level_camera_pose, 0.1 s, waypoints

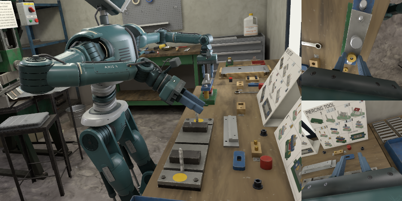R 117 279 753, 77 59 -23, -29 1 -96, 38. L 297 373 1516, 0 100 1, -95 0 31, 34. Base. Camera 502, -4 31 95, 99 12 0
R529570438577559477471501404038 L574593629500600501405500531034 B500500500

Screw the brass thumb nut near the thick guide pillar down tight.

R530570438577559477472501404038 L574593629500600501405500532000
